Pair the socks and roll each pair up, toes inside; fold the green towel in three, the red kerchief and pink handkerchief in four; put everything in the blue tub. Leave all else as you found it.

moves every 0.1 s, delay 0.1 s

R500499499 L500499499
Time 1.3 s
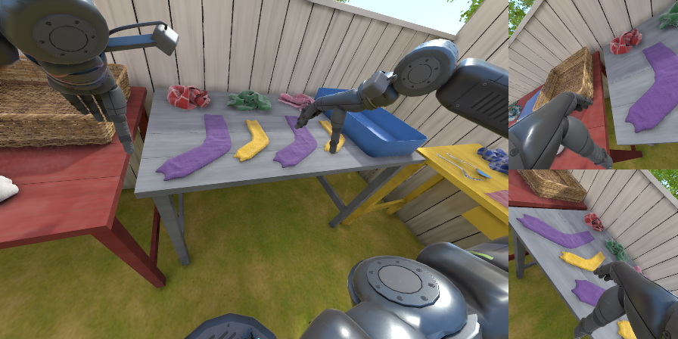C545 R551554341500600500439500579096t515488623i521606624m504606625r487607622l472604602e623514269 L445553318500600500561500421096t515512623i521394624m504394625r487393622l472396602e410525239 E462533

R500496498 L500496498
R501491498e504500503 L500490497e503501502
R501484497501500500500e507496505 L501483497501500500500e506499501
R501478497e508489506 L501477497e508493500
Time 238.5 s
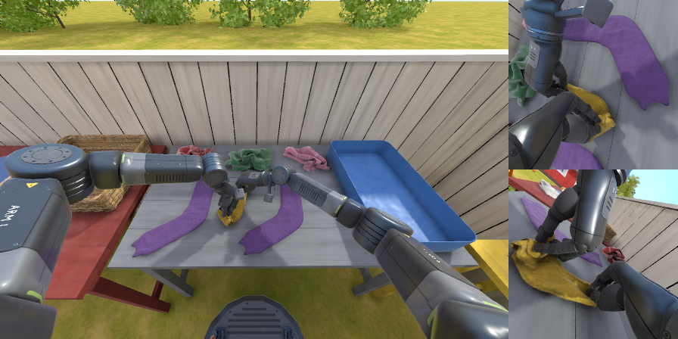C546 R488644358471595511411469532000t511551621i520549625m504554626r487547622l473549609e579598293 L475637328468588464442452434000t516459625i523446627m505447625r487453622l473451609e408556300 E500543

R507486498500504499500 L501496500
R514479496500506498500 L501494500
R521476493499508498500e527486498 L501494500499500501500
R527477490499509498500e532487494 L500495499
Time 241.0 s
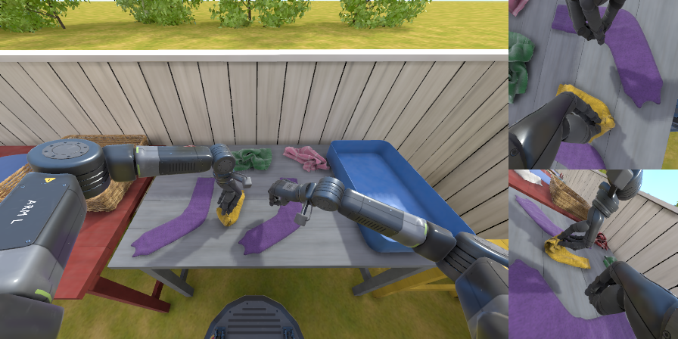C546 R519630336481597515423476559000t512546621i523550626m503552626r487551622l472553609e614591273 L475634328462578450449438441000t516459625i523446626m505448625r487453622l473451609e414555303 E500543

Rt500499500 L504506509498495500500
Ri501502501 L504506509502495498500
L503505509505496497500
Rt501499500 L503503508507496495500e494499498
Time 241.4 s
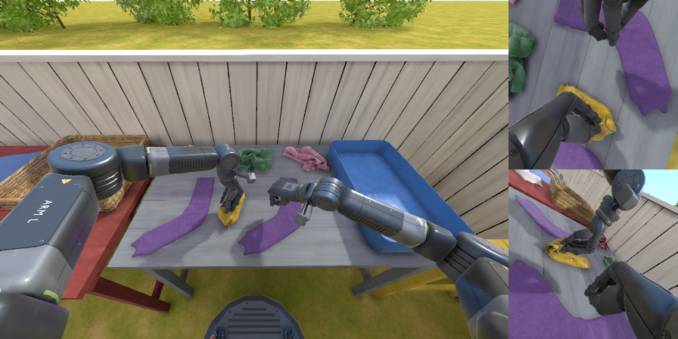C546 R519630336481597515423476559000t512546621i523549625m503552626r487551622l472553609e614591273 L477637332465576445453435440000t516459625i523446626m505448625r487453622l473451609e419558305 E500543

L503503506508497494500e491498497
L501502504508498495500
L501500502506498496500
R500499500
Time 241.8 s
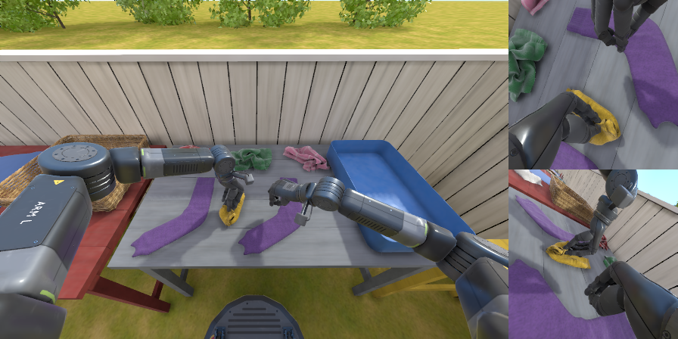C546 R519630335481597515423476559000t512545621i523550626m503552626r487551622l472553609e614591273 L478638335473584452452445432000t516459625i523446626m505448625r487453622l473451609e416558304 E500543

hold
hold
hold
L500500499501500500500
L501503501505500497500
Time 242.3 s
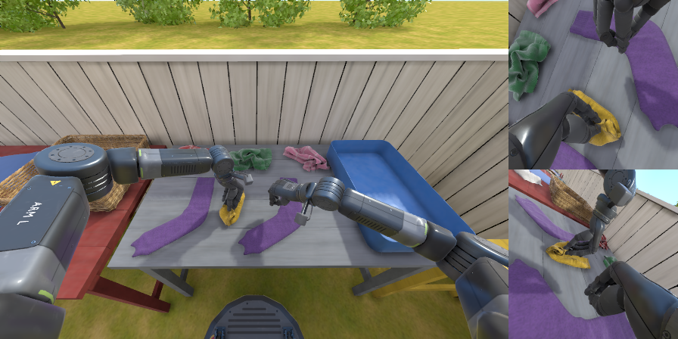C546 R519630336481597515423476559000t512545621i523550626m503552626r487551622l472553609e614591273 L479638335474585453452447430000t515459625i523446626m505447625r487453622l473451609e415558303 E500543

L501505503509499495500
Ri500501500m501498499 L500505502511498494500
L499503500513498494500
L499502498513498494500
